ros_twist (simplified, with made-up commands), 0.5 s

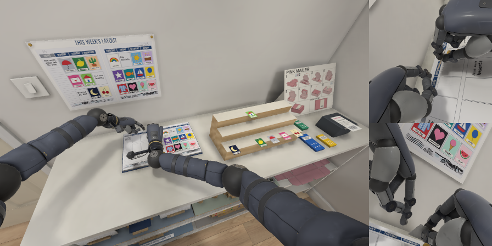R 696 81 60, 75 13 -64, 65 -7 75, 0, tips 16 42 124, 17 53 125, 7 45 63, -10 42 56, -22 42 51. L 689 174 48, 2 -2 -100, -73 68 -3, 0, tips 33 -78 94, 28 -110 122, 6 -41 64, -10 -37 59, -22 -38 54. Base. Head -9 42. Camera 133 -12 605, 73 -12 -67, -15 -99 0

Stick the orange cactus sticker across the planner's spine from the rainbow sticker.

right_twist: {linear: {x: -0.009, y: 0.001, z: -0.046}, angular: {x: 0.00, y: 0.00, z: -0.01}}
right_gripper: {position: 0.000}
right_thumb: {thumb_x: 0.000, thumb_y: 0.000, thumb_z: 0.000}
right_index: {index_x: 0.000, index_y: 0.000, index_z: 0.000}
right_middle: {middle_x: 0.000, middle_y: 0.000, middle_z: 0.000}
right_ring: {ring_x: 0.000, ring_y: 0.000, ring_z: 0.000}
right_little: {little_x: 0.000, little_y: 0.000, little_z: 0.000}
left_twist: {linear: {x: 0.000, y: 0.000, z: 0.000}, angular: {x: 0.00, y: 0.00, z: 0.00}}
left_gripper: {position: 0.000}
left_thumb: {thumb_x: 0.000, thumb_y: 0.000, thumb_z: 0.000}
left_index: {index_x: 0.000, index_y: 0.000, index_z: 0.000}
left_middle: {middle_x: 0.000, middle_y: 0.000, middle_z: 0.000}
left_ring: {ring_x: 0.000, ring_y: 0.000, ring_z: 0.000}
left_little: {little_x: 0.000, little_y: 0.000, little_z: 0.000}
cmd_vel: {linear: {x: 0.000, y: 0.000}, angular: {z: 0.000}}
head: {pan: 0.00, tilt: 0.00}
